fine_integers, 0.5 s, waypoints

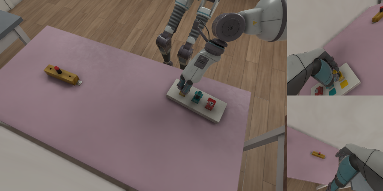R 625 -308 409, 0 0 -100, 100 0 0, 119, tips 21 -14 152, 30 130 154, 6 130 155. L 639 321 79, 0 1 -100, -100 1 0, 6, tips 22 -45 152, 34 -73 154, 9 -70 154. Camera 1023 396 648, -37 -29 -88, -60 80 -1
62452,-30844,40911,-22212,-22213,-18,11900,2131,-1356,15192,2995,12958,15361,575,13027,15451,63948,32096,7882,-22074,22229,90,601,2250,-4487,15218,3360,-7275,15431,936,-6981,15387

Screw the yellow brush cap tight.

62493,-30885,40877,-22216,-22210,5,11900,2125,-1353,15192,2996,12955,15362,572,13023,15453,63934,32226,7467,-14353,27910,-90,0,2476,-7376,13949,3050,-5644,14824,780,-5527,14608
